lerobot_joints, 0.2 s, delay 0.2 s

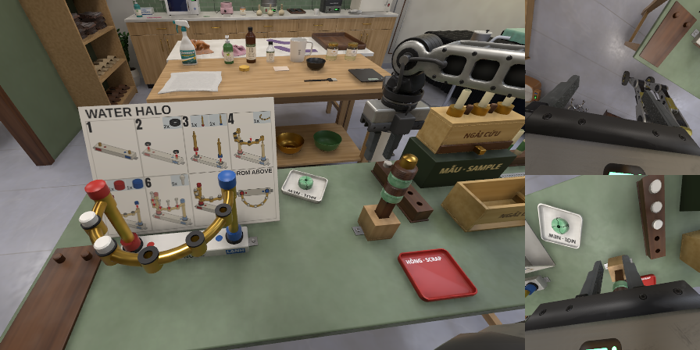R joints 111 75 -114 90 -85 86 -148, 426 -452 1016, 0 0 -100, -30 -95 0, 34. L joints 7 113 2 102 114 -93 12, 341 455 1150, 0 0 -100, 0 -100 0, 110. Torso joints 463. Base. Head -23 41. Camera 117 -33 1344, 69 -29 -66, -39 -92 0
{"right_j1.pos": 110.7, "right_j2.pos": 74.7, "right_j3.pos": -114.1, "right_j4.pos": 90.4, "right_j5.pos": -84.5, "right_j6.pos": 85.9, "right_j7.pos": -148.1, "right_grip.pos": 31, "left_j1.pos": 6.6, "left_j2.pos": 112.5, "left_j3.pos": 1.9, "left_j4.pos": 102.3, "left_j5.pos": 113.8, "left_j6.pos": -93.4, "left_j7.pos": 12.2, "left_grip.pos": 100, "t1.pos": 463.3, "forward.pos": 0.0, "left.pos": 0.0, "turn_left.pos": 0.0, "pan.pos": -22.9, "tilt.pos": 41.4}

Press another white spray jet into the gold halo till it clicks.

{"right_j1.pos": 104.9, "right_j2.pos": 77.8, "right_j3.pos": -114.1, "right_j4.pos": 75.9, "right_j5.pos": -84.9, "right_j6.pos": 81.3, "right_j7.pos": -154.4, "right_grip.pos": 31, "left_j1.pos": 6.5, "left_j2.pos": 112.6, "left_j3.pos": 1.9, "left_j4.pos": 102.3, "left_j5.pos": 113.8, "left_j6.pos": -93.3, "left_j7.pos": 12.2, "left_grip.pos": 100, "t1.pos": 463.3, "forward.pos": 0.0, "left.pos": 0.0, "turn_left.pos": 0.0, "pan.pos": -22.8, "tilt.pos": 41.3}
